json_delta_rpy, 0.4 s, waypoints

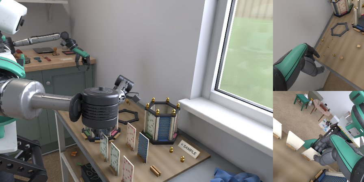R 382 -168 135, -3 -1 -100, -98 -21 3, 17, tips 15 31 124, 24 63 125, 7 63 125, -10 40 66, -21 39 59. L 471 423 238, -1 0 -100, -88 48 1, 20, tips 15 -22 124, 15 -72 125, 6 -43 74, -9 -40 66, -22 -39 59. Base. Camera 119 -873 637, 46 80 -38, 87 -48 4

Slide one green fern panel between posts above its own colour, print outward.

{"right": {"position": {"x": 0.2, "y": 0.0, "z": -10.0}, "rotation": {"roll": 0.0, "pitch": -0.2, "yaw": -0.1}, "grip": 0.10, "thumb": {"thumb_x": 0.0, "thumb_y": 6.4, "thumb_z": -2.1}, "index": {"index_x": 0.0, "index_y": -3.4, "index_z": -1.0}, "middle": {"middle_x": 0.0, "middle_y": -3.7, "middle_z": -1.6}, "ring": {"ring_x": -0.1, "ring_y": 0.0, "ring_z": -2.4}, "little": {"little_x": 0.0, "little_y": 0.0, "little_z": -1.0}}, "left": {"position": {"x": 0.0, "y": 0.0, "z": -0.4}, "grip": 0.20, "thumb": {"thumb_x": 0.2, "thumb_y": -0.6, "thumb_z": 0.0}, "index": {"index_x": -0.2, "index_y": 0.3, "index_z": 0.0}, "middle": {"middle_x": 0.0, "middle_y": -0.2, "middle_z": -0.2}, "ring": {"ring_x": 0.0, "ring_y": -0.1, "ring_z": 0.0}, "little": {"little_x": 0.2, "little_y": 0.1, "little_z": -0.1}}, "base": {"forward": -0.1, "left": 0.1, "turn_left": 0.0}}
